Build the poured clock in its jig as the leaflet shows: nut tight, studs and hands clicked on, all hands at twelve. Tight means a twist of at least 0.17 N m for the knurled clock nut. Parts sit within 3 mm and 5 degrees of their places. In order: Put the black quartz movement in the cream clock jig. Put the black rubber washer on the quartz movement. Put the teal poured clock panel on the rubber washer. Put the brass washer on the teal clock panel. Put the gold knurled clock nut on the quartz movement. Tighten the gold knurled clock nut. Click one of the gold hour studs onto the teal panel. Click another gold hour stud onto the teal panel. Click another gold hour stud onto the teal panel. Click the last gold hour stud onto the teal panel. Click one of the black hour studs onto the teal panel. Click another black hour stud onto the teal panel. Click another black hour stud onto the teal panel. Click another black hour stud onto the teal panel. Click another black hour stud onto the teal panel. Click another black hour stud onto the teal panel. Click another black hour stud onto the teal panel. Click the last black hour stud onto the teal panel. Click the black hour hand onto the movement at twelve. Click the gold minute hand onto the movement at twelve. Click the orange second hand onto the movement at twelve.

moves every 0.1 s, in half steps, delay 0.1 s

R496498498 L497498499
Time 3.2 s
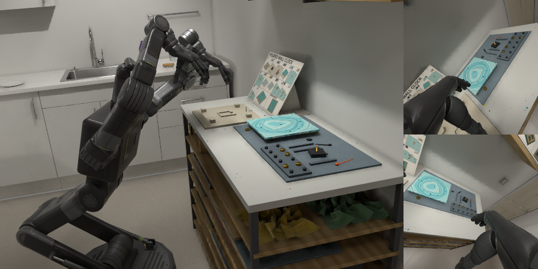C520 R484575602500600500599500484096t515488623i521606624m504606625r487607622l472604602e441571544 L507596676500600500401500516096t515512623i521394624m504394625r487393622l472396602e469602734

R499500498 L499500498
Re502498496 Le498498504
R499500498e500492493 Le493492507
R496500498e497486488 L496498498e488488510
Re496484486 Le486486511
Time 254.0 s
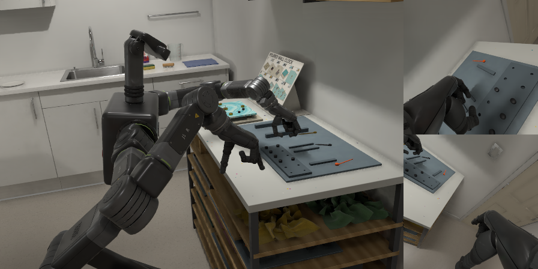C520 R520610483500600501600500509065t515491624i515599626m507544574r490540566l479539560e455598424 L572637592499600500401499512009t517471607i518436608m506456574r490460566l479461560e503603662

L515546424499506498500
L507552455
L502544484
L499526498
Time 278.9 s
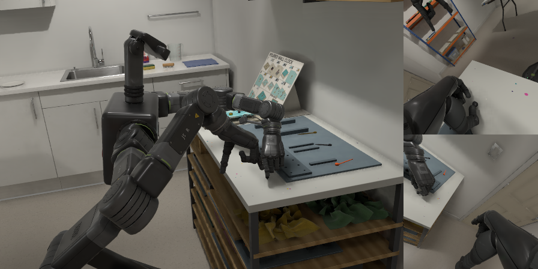C520 R520610483500600501600500509065t515491624i515599626m507544574r490540566l479539560e455598424 L547651551500600500516500599009t518470606i518436608m506457574r490460566l478461560e513606640

L498524501
L498524501
L498514501
L498506501500500500500
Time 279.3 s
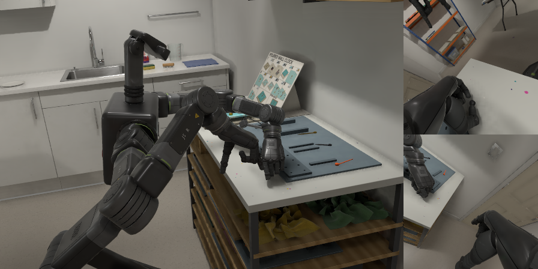C520 R520610483500600501600500509065t515491624i515599626m507544574r490540566l479539560e455598424 L547655551500600500516500599009t518470606i518436608m506457574r490460566l478461560e513608639

hold
hold
Lt499497500i500503500
Lt500495500i501505500
hold
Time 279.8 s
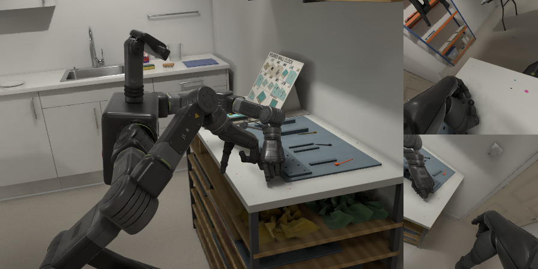C520 R520610483500600501600500509065t515491624i515599626m507544574r490540566l479539560e455598424 L547656550500600500516500599008t518470606i518436608m506457574r490460566l478461560e513609639

Li500505500
Li500505500
Lt500502499i500501499
Lt500498498i501503498m500500498r500500498l501499498
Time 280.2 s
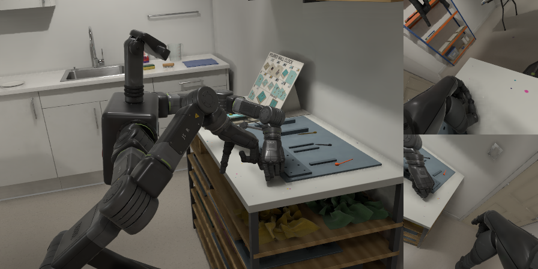C520 R520610483500600501600500509065t515491624i515599626m507544574r490540566l479539560e455598424 L547656550500600500516500599002t518466607i518441608m506457574r490460566l478461560e513609639

Lt500495496i501505496m500500497r500500497
Lt501494497m500500497l501499497
Lt501493497i501507497m500500497r500500497
Li501506498m500500497r500500497l500500498
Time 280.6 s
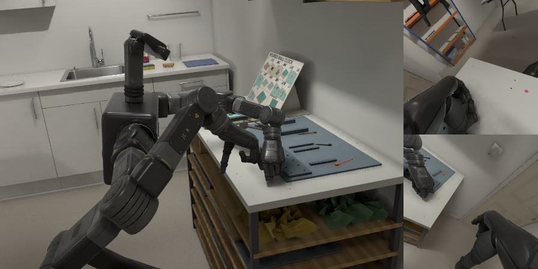C520 R520610483500600501600500509065t515491624i515599626m507544574r490540566l479539560e455598424 L547656550500600500516500599001t518466605i519442606m506457571r490460563l479460557e513609639

Lm500500497l500500498
Li501507497m500500497r500500497l500500498
L498494501t500493497m500500497l500499498
L498490501
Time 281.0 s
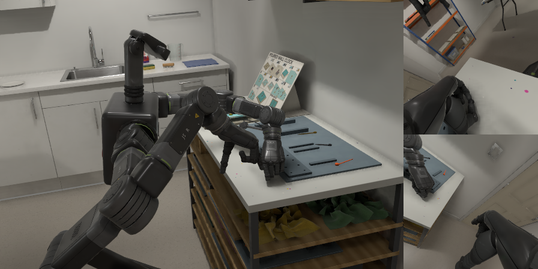C520 R520610483500600501600500509065t515491624i515599626m507544574r490540566l479539560e455598424 L547656550500600500516500599001t518465605i519443607m506457568r490460560l479460555e513609639

L497486502m500500497r500499497l500499498
L497484502
L498484501
L498484501t501493497m500499498r500499499l500499498
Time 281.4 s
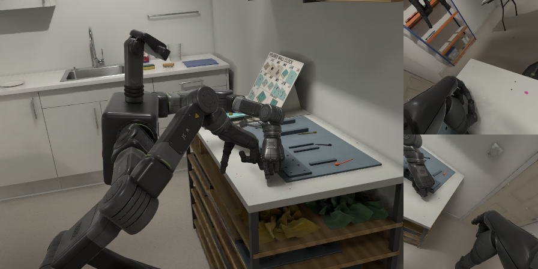C520 R520610483500600501600500509065t515491624i515599626m507544574r490540566l479539560e455598424 L547654551500600500516500599001t517465606i519443607m506456564r490459557l478459552e513608639

L498482501
L498480501
L498486501m500499500r499499499
hold
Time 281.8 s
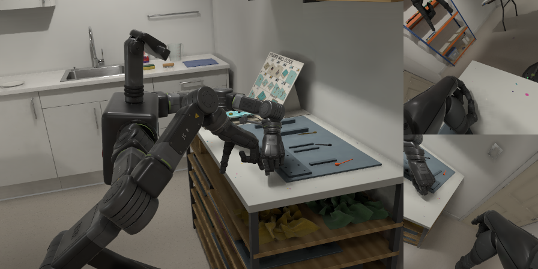C520 R520610483500600501600500509065t515491624i515599626m507544574r490540566l479539560e455598424 L547650550500600500516500599001t517465606i519443607m506456563r490458556l478458551e513606639

hold
L497480509500498500500e498484508
L494462520500496500500e494474520
L489444543500490500500e487468542
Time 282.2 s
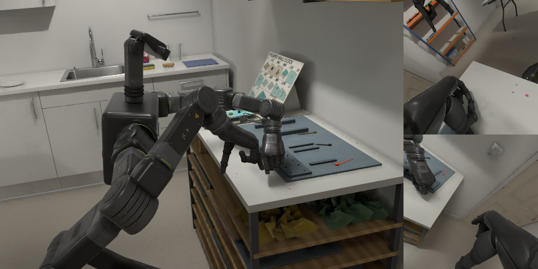C520 R520610483500600501600500509065t515491624i515599626m507544574r490540566l479539560e455598424 L547649551500600500516500599001t517465606i519443607m506455563r490457556l478458550e513605640

L484438563500486500500e477466560
L480448587500480500500e466472579
L478468598500478500500e451484594
L477486608498476501500e442494597
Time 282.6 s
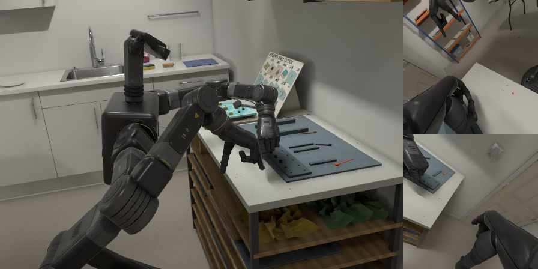C520 R520610483500600501600500509065t515491624i515599626m507544574r490540566l479539560e455598424 L544637563500600500506500600001t517465606i519443607m506455563r490457556l478458550e508598652

L475494609498474501500
L475500609501474502500
L475498609501474502500
L475498612501474502500
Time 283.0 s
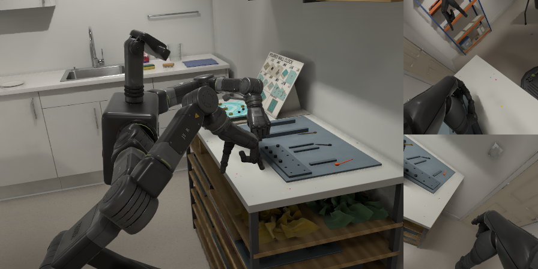C520 R520610483500600501600500509065t515491624i515599626m507544574r490540566l479539560e455598424 L540636586500600499487501599001t517465606i519443607m506455563r490457556l478458550e494598673

L474498610500476500500e414496566
L476498611500476500500
L477498608501474502500
L475500609501474502500
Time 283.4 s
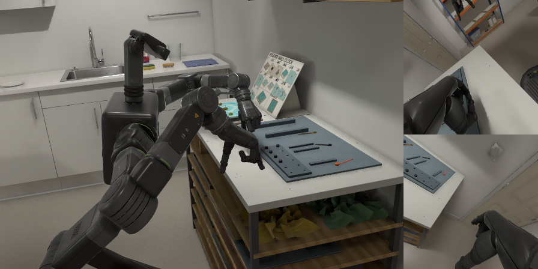C520 R520610483500600501600500509065t515491624i515599626m507544574r490540566l479539560e455598424 L535636609501600499469501595001t517465606i519443607m506455563r490457556l478458550e476598687

L475498609500476500500
L477498608500476500500
L477500608501474502500
L477500608501474502500
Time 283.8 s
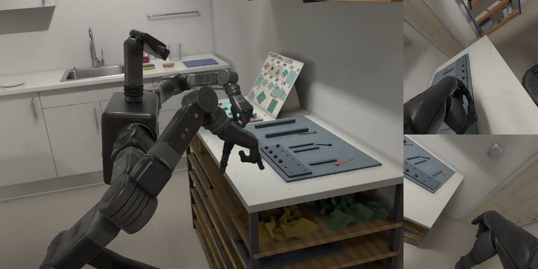C520 R520610483500600501600500509065t515491624i515599626m507544574r490540566l479539560e455598424 L530636632500600499452501587001t517465606i519443607m506455563r490457556l478458550e456600696

L476498611501474502500
L477498608502474499500
L479498607502474499500
L479500607501476502500
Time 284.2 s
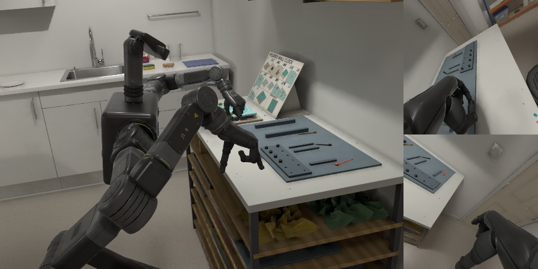C520 R520610483500600501600500509065t515491624i515599626m507544574r490540566l479539560e455598424 L525636655500600499435501576001t517465606i519443607m506455563r490457556l478458550e439600698

L478500610501476502500
L479500607500474500500
L477498608500474500500
L477498608500474500500e467502497
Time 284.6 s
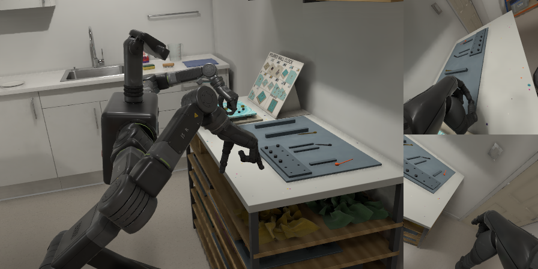C520 R520610483500600501600500509065t515491624i515599626m507544574r490540566l479539560e455598424 L520636678500600499422501563001t517465606i519443607m506455563r490457556l478458550e427599698

L479502607503474501500e476506499
L480512601503476501500e483506499
L481522589500480500500
L487530561500486500500
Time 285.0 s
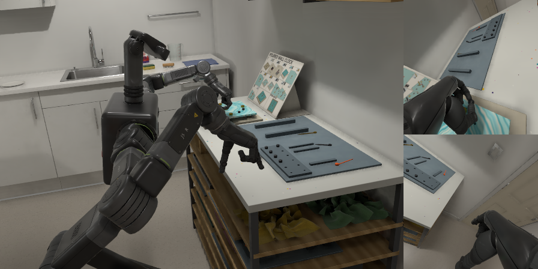C520 R520610483500600501600500509065t515491624i515599626m507544574r490540566l479539560e455598424 L515637701500600500412501548001t517465606i519443607m506455563r490457556l478458550e422600698

L495532532503492501500
L499520513503496501500
hold
hold
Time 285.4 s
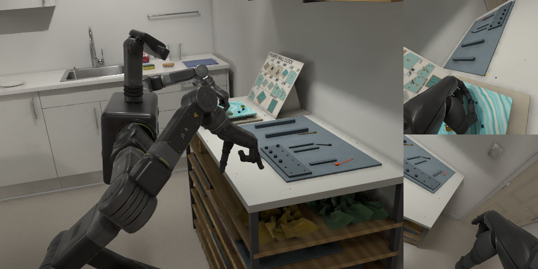C520 R520610483500600501600500509065t515491624i515599626m507544574r490540566l479539560e455598424 L513643710500600500409500541001t517465606i519443607m506455563r490457556l478458550e420600697

hold
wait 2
L504498495
hold
hold
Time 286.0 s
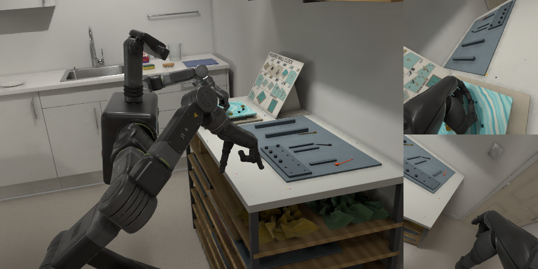C520 R520610483500600501600500509065t515491624i515599626m507544574r490540566l479539560e455598424 L513643710500600500409500541001t517465606i519443607m506455563r490457556l478458550e420600697

hold
L504506495
L504512495
L502514496
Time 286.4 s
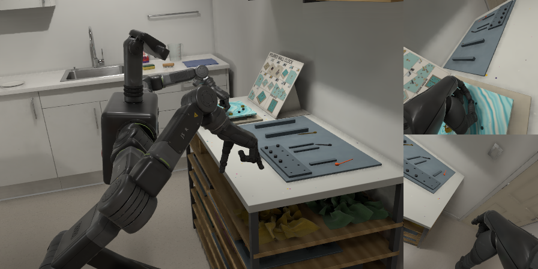C520 R520610483500600501600500509065t515491624i515599626m507544574r490540566l479539560e455598424 L514644709500600500409500541001t517465606i519443607m506455563r490457556l478458550e421600697

L502510499
L502508499
L502506499
L501506497
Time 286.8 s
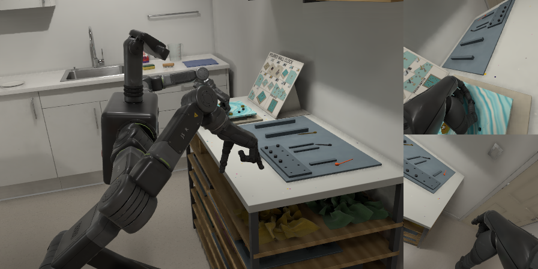C520 R520610483500600501600500509065t515491624i515599626m507544574r490540566l479539560e455598424 L514646709500600500409500541001t517465606i519443607m506455563r490457556l478458550e421600697

L501504497
hold
L500500500
hold
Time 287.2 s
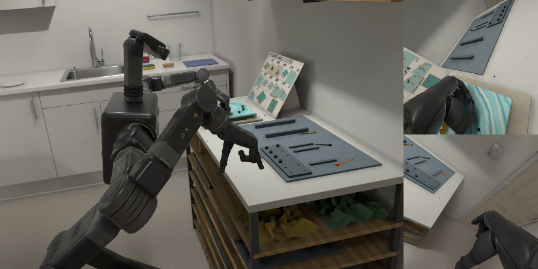C520 R520610483500600501600500509065t515491624i515599626m507544574r490540566l479539560e455598424 L514647709500600500409500541001t517465606i519443607m506455563r490457556l478458550e421600697

hold
L502500499
L502504499
L502504499
L502504499
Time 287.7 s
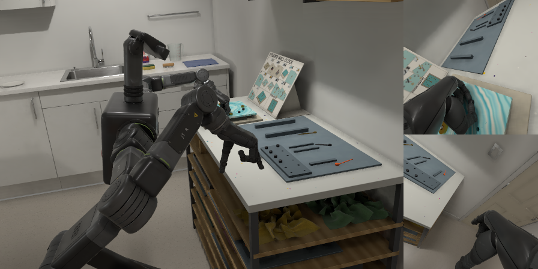C520 R520610483500600501600500509065t515491624i515599626m507544574r490540566l479539560e455598424 L514648709500600500409500541001t517465606i519443607m506455563r490457556l478458550e421600697

L502504499t502493498
hold
L502502499
L502498499
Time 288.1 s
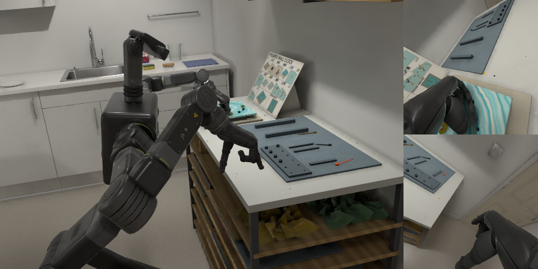C520 R520610483500600501600500509065t515491624i515599626m507544574r490540566l479539560e455598424 L514648709501600500409501541001t518466606i519443607m506455563r490457556l478458550e421600697

L502496499
L502494499
hold
hold
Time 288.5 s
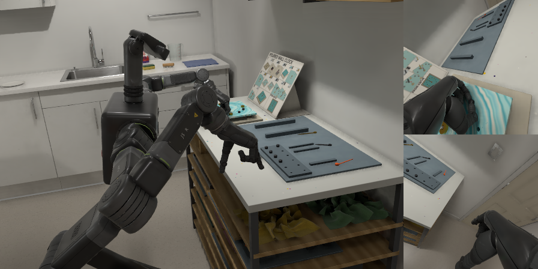C520 R520610483500600501600500509065t515491624i515599626m507544574r490540566l479539560e455598424 L514647709500600500409500541001t518465606i518443607m506455563r490457556l478458550e421600697

hold
L501500497
L501502497
L502504499
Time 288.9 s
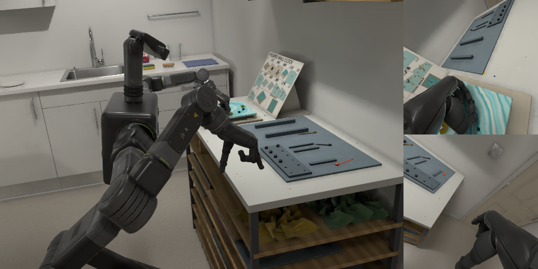C520 R520610483500600501600500509065t515491624i515599626m507544574r490540566l479539560e455598424 L514648709500600500409500541001t518465607i519443607m506455563r490457556l478458550e421600697

L502506499
hold
hold
L501506497
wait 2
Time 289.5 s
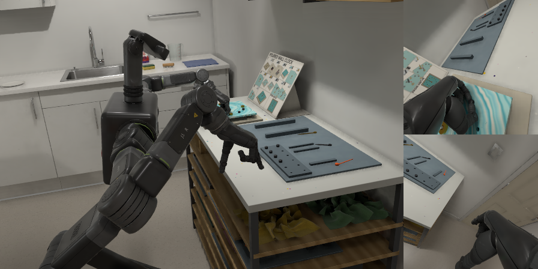C520 R520610483500600501600500509065t515491624i515599626m507544574r490540566l479539560e455598424 L514648709501600500409501541001t518465606i519443607m506455563r490457556l478458550e421600697

L501502497
L501498497
L502496499
L501494497
hold
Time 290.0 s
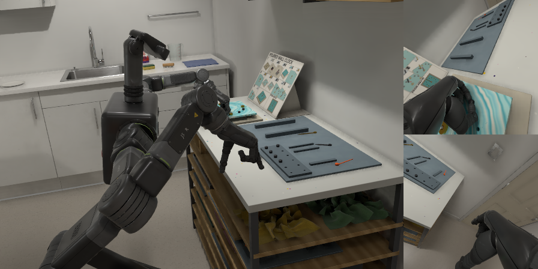C520 R520610484500600501600500509065t515491624i515599626m507544574r490540566l479539560e455598424 L514648709500600500409500541001t518466607i518443607m506455563r490457556l478458550e421600697

L501494497
hold
hold
L501496497t501496498i501503498
L501498497t500500499i500501500
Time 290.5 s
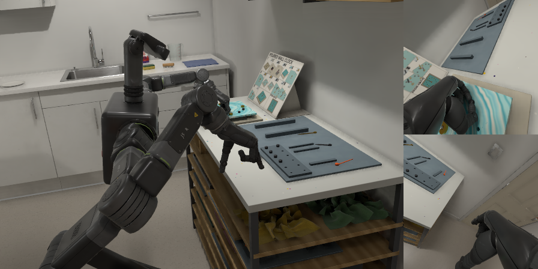C520 R520610484500600500600500509065t515491624i515599626m507544574r490540566l479539560e455598424 L514648709500600500409500541002t518466607i518443608m506455563r490457556l478458550e421600697

Lt500501500i500499500
L501496497t500502500i500498500
L502480496t500502501i500497500
L505460490t500503501i499497500
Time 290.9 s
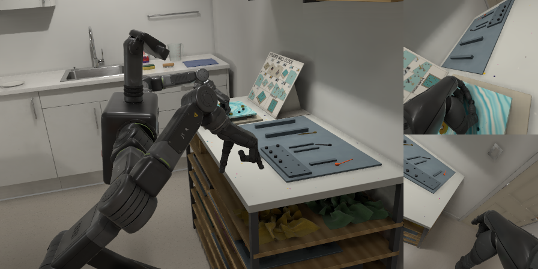C520 R520610484500600501600500509065t515491624i515599626m507544574r490540566l479539560e455598424 L514647709500600500409500541005t518468607i518441608m506455563r490457556l478458550e420600697

L513448465t500504500i499495500m500500501r500500501l500500501
L523448440t500502499m500501505r500501504l500502504
L530464418m500502507r501503505l501502506
L536480405t500499499m500502508r500502506l501501503
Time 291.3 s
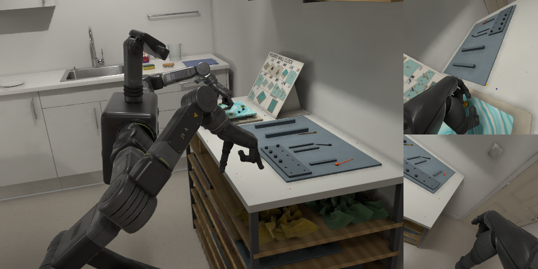C520 R520610483500600501600500509065t515491624i515599626m507544574r490540566l479539560e455598424 L517637700501600500409500541010t518471607i518436608m506456566r490458558l478459553e422600698

L537492399m500500506l501502503
L538496397m500500504r500500502l501502503
L539498398r500500502
L539500398r500500502l500500502
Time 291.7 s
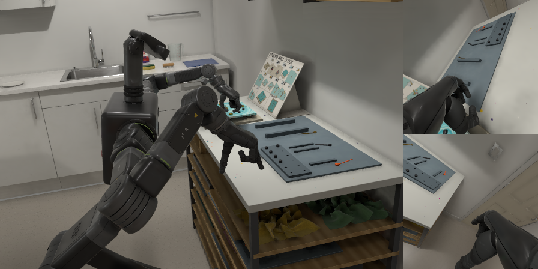C520 R520610483500600501600500509065t515491624i515599626m507544574r490540566l479539560e455598424 L525636679500600500409500541009t518470607i518436608m506457573r490460563l479462557e427599698

L538500397m500500501r500500502
L536498398r500500502l500499501
L538498397e572496496
L537500399e577492490
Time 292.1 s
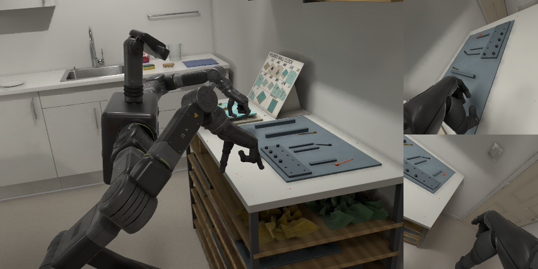C520 R520610483500600501600500509065t515491624i515599626m507544574r490540566l479539560e455598424 L533636657500600500409500541009t518470607i518436608m506457574r490460565l478461559e439600698

L537498399
L537500399
L537498399
L537498399
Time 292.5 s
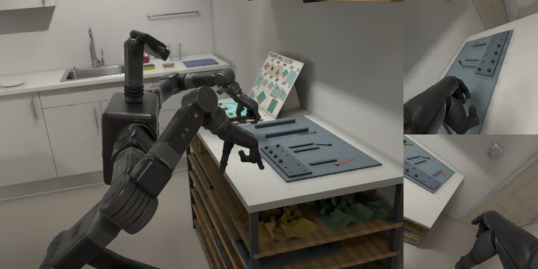C520 R520610483500600501600500509065t515491624i515599626m507544574r490540566l479539560e455598424 L541636636500600500409500541009t518470607i518436608m506457574r490460566l479461559e457599695

L535498399
L535500399e588492455
L536500398e588486445
L536498401
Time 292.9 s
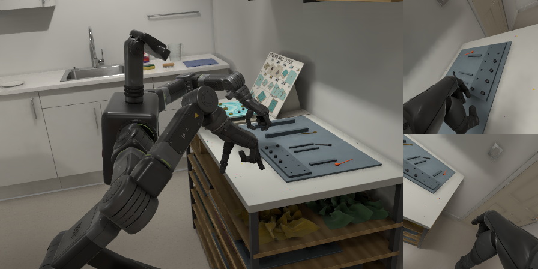C520 R520610483500600501600500509065t515491624i515599626m507544574r490540566l479539560e455598424 L549636614500600500409500541009t518470607i518436608m506457574r490460566l479461559e476598687

L535498399
L537498399
L536502401
L533510404e563498424
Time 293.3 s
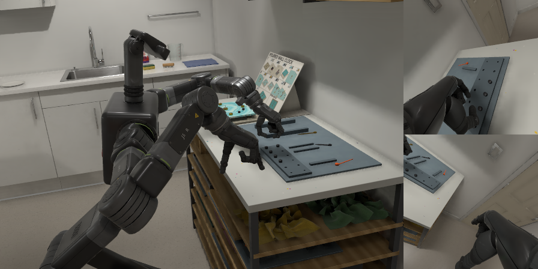C520 R520610483500600501600500509065t515491624i515599626m507544574r490540566l479539560e455598424 L557636592500600500409500541009t518470607i518436608m506457574r490460566l479461559e494597673

L529530417e551508431
L524548434e538520444
L513554461
L505544485
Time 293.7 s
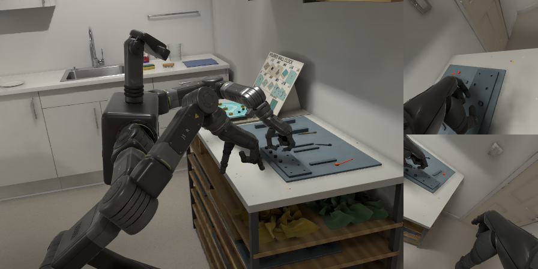C520 R520610483500600501600500509065t515491624i515599626m507544574r490540566l479539560e455598424 L563645575500600501409499541009t518470607i518436608m506457574r490460566l479461559e506600657

L500522500
L497506502
hold
hold
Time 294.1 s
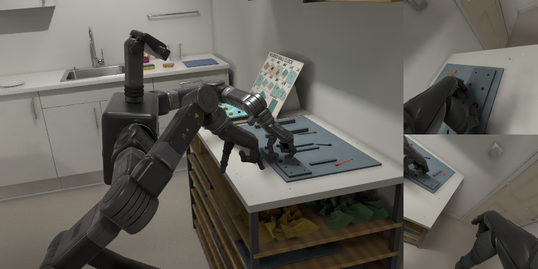C520 R520610483500600501600500509065t515491624i515599626m507544574r490540566l479539560e455598424 L563648575500600500409500541009t518470607i518436608m506457574r490460566l479461559e506602656

hold
hold
L496498505
hold
L496498505
